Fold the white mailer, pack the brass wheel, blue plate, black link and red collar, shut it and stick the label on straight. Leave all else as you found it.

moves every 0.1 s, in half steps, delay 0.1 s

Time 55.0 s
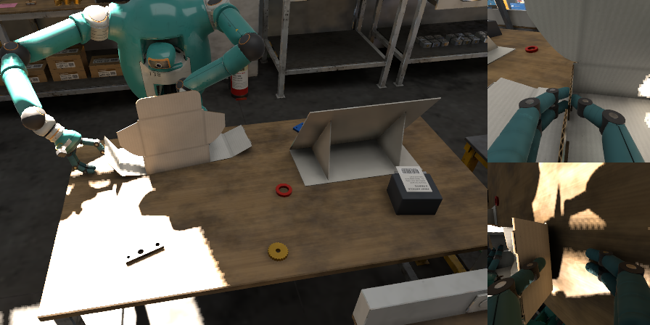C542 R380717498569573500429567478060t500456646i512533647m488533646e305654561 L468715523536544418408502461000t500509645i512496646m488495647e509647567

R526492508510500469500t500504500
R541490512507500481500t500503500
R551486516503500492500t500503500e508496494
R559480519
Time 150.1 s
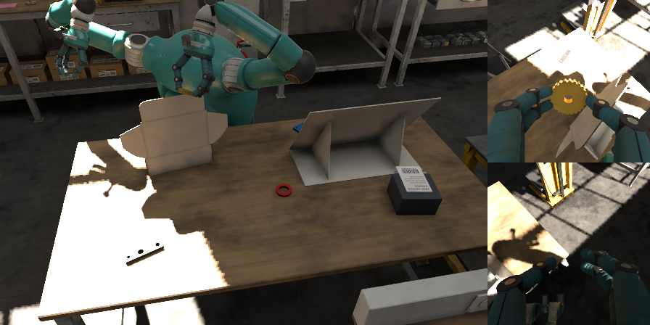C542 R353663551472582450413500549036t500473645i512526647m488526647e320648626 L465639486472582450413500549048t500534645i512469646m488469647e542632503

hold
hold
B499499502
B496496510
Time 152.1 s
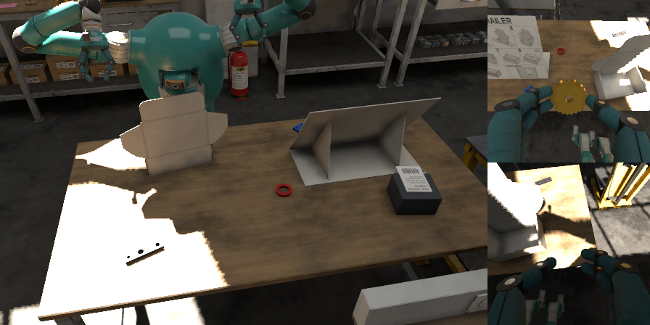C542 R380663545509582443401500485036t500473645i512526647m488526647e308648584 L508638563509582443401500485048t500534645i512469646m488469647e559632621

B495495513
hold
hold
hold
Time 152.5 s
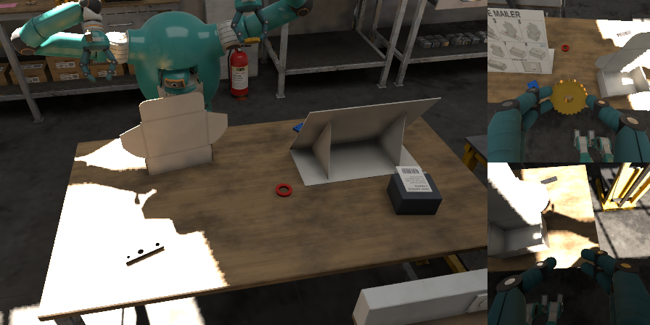C542 R382663545511582444402500481036t500473645i512526647m488526647e308648580 L509638567511582444402500481048t500534645i512469646m488469647e557632630

hold
L495502498
L480516485503498501500
L461532469508498503500
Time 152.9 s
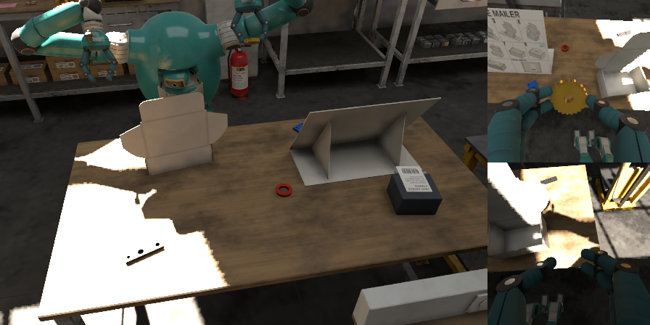C542 R382663545511582444402500481036t500473645i512526647m488526647e308648580 L508639566511582444402500481048t500534645i512469646m488469647e557632630

L442546456511496504500
L430554449511496506500
L426560446511496506500
L428560445511496506500e459488431
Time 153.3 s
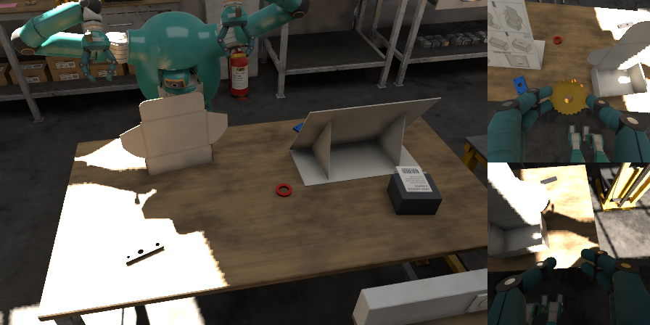C542 R382663545511582444402500481036t500473645i512526647m488526647e308648580 L495650557510587451402499479048t500534645i512469646m488469647e552629618

L428558445511496506500e455490431
L427558448511496506500e451496428
L426558446511496506500e447502428
L428560445511496506500e443508430
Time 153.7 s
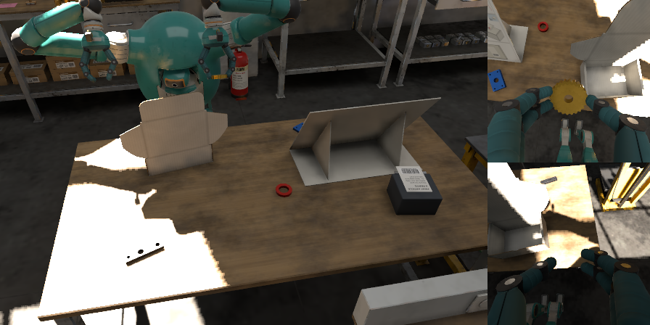C542 R382663545511582443402500481036t500473645i512526647m488526647e308648580 L479663546508591460403498475048t500534645i512469646m488469647e542627603

L429560447511496506500e441514430
L426558446511496506500e437518432
L428558445511496506500e435522436
L428560445511496506500e433526441
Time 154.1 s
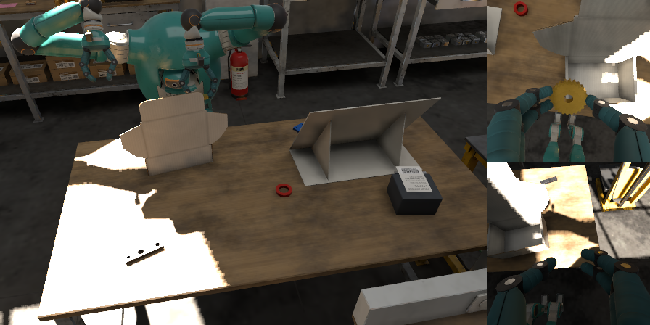C542 R382663545511582444402500481036t500473645i512526647m488526647e308648580 L463676534506595469404497472048t500534645i512469646m488469647e528630587

L428558445511496506500
L429558447511496506500
L426558446511496506500
L429558447511496506500
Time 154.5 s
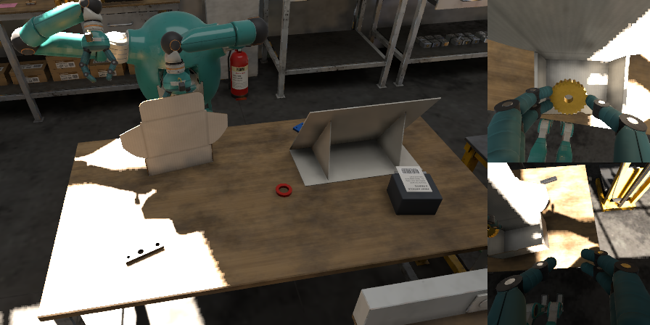C542 R382663545511582444402500481036t500473645i512526647m488526647e308648580 L447689523503598479405496468048t500534645i512469646m488469647e512636575

L442548456509498505500
L459534468506498504500
L477516484
hold
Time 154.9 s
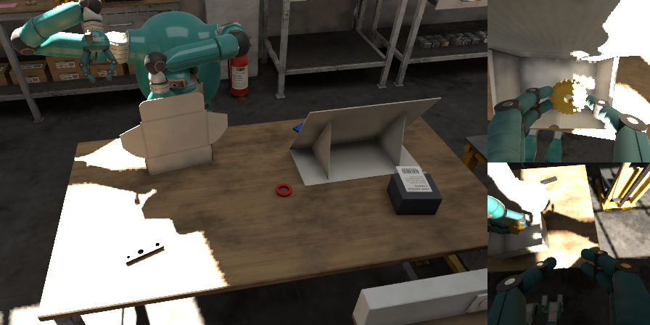C542 R382663545511582444402500481036t500473645i512526647m488526647e308648580 L436699515501599486406496466048t500534645i512469646m488469647e496645568

L500498500
hold
L500502500
L500522496
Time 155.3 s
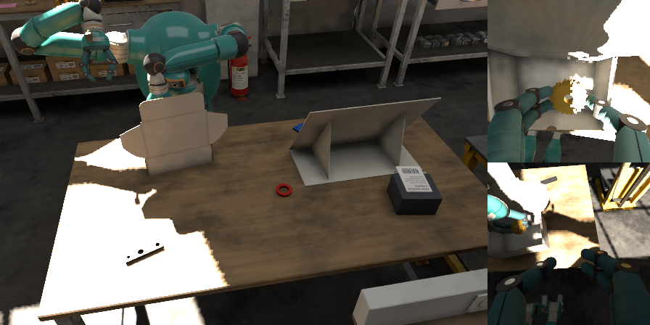C542 R382663545511582444402500481036t500473645i512526647m488526647e308648580 L435699515500599485406495466048t500534645i512469646m488469647e495645568

L499546494
L500566491
L499574489
L499568489
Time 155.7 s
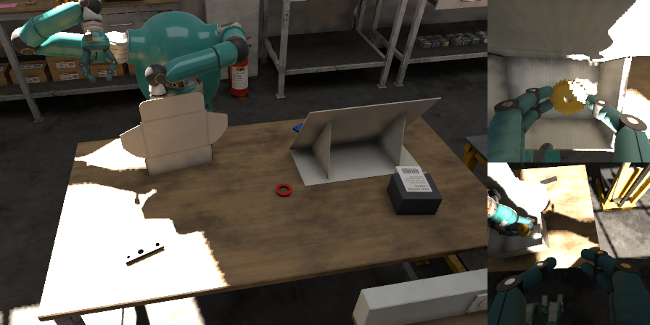C542 R382663545511582444402500481036t500473645i512526647m488526647e308648581 L435710513500599485406495466048t500534645i512469646m488469647e495650566

L498554492
L499540494
L501530497
L499516498
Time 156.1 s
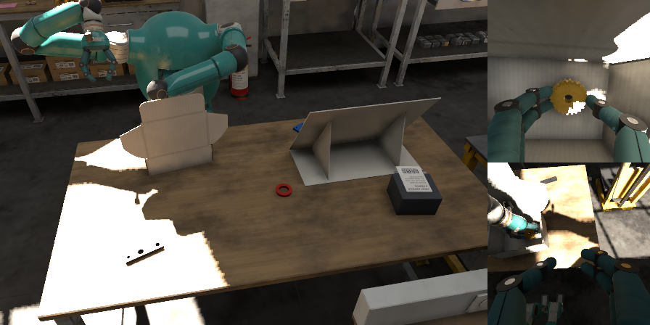C542 R382663545511582444402500481036t500473645i512526647m488526647e308648580 L435721511500599485406495466048t500534645i512469646m488469647e495657565

L500504500501502502500
hold
hold
L500502500t500489498i500509498m500510498
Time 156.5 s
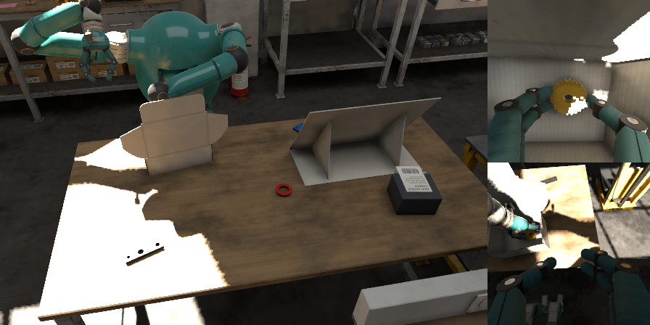C542 R382663545511582444402500481036t500473645i512526647m488526647e308648580 L435722511500599485406495466048t500534645i512469646m488469646e495658564

L500504500t500496500i500503500m500503500
Lt500501500i500499500m500499500
Lt500502500i500498500m500497500
Lt500503499i500496499m500496500
